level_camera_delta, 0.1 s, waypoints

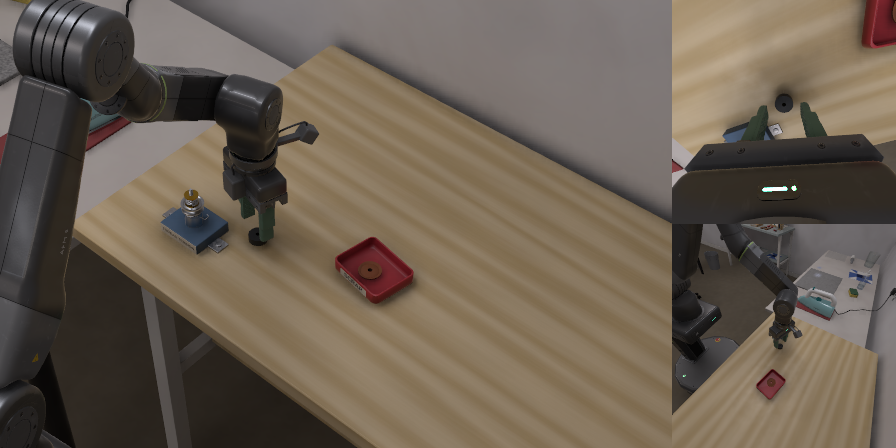R -105 1210 1196, 0 100 0, 54 0 -84, 47. Camera 1254, 1 71 70, 100 -1 0

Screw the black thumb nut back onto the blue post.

R500518500499501500500
